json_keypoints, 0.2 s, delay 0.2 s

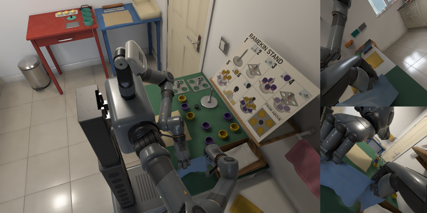R 381 -205 145, 9 18 -98, 2 98 18, 0, tips 19 47 120, 25 60 125, 6 56 124, -13 51 121. L 228 -201 138, -1 -21 -98, 3 98 -21, 0, tips 15 -48 119, 24 -52 124, 6 -53 123, -13 -49 121. Base. Camera 5 -607 1148, 18 62 -77, 95 -30 -1
{"right": {"points": [370.2, -226.0, 262.2, 380.9, -214.7, 142.8, 381.3, -195.1, 146.4], "thumb": [18.7, 47.0, 120.2], "index": [24.6, 59.8, 124.9], "middle": [5.6, 55.7, 124.3], "ring": [-12.9, 51.2, 121.4]}, "left": {"points": [229.1, -175.1, 254.9, 228.3, -190.9, 135.5, 227.6, -210.4, 139.8], "thumb": [15.4, -48.4, 119.2], "index": [24.0, -52.4, 124.1], "middle": [5.6, -52.6, 123.0], "ring": [-12.7, -49.0, 121.3]}, "base": [0.0, 0.0, 0.000]}

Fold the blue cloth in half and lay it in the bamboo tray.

{"right": {"points": [382.4, -241.9, 287.7, 396.7, -223.0, 169.6, 396.8, -203.6, 174.4], "thumb": [20.7, 66.2, 110.5], "index": [22.6, 40.7, 116.9], "middle": [5.6, 47.8, 120.7], "ring": [-13.0, 51.2, 121.4]}, "left": {"points": [243.9, -181.2, 281.9, 243.7, -200.5, 163.0, 243.4, -219.9, 167.9], "thumb": [20.4, -65.5, 110.1], "index": [23.0, -36.3, 116.5], "middle": [5.6, -46.9, 120.3], "ring": [-12.9, -49.4, 121.3]}}
